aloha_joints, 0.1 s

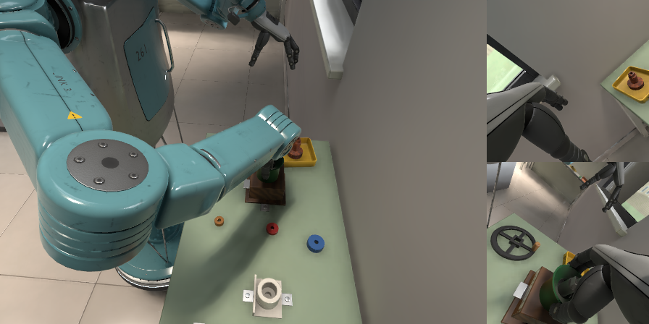R joints 87 52 -106 110 94 -36 -28, 424 -145 893, 0 0 -100, 22 98 0, 47, tips 14 15 124, 24 78 125, 7 77 125. L joints 43 36 -42 136 27 -108 57, 422 164 985, 0 0 -100, -100 0 0, 96, tips 15 12 123, 21 -106 124, 4 -106 125. Torso joints 327. Base. Camera 386 -591 1387, -3 67 -74, 100 8 2
[0.748, 0.622, -0.732, 2.381, 0.468, -1.894, 0.997, 1.00, 0.015, 0.012, 0.123, 0.021, -0.106, 0.124, 0.004, -0.106, 0.125, 1.524, 0.915, -1.845, 1.912, 1.643, -0.626, -0.490, 0.49, 0.014, 0.015, 0.124, 0.024, 0.078, 0.125, 0.007, 0.077, 0.125, 0.327, 0.000, 0.000, 0.000]

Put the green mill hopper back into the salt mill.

[0.748, 0.622, -0.731, 2.382, 0.468, -1.894, 0.997, 1.00, 0.015, 0.012, 0.123, 0.021, -0.106, 0.124, 0.004, -0.106, 0.125, 1.524, 0.914, -1.845, 1.912, 1.642, -0.627, -0.488, 0.50, 0.014, 0.014, 0.124, 0.024, 0.079, 0.125, 0.007, 0.078, 0.125, 0.327, 0.000, 0.000, 0.000]
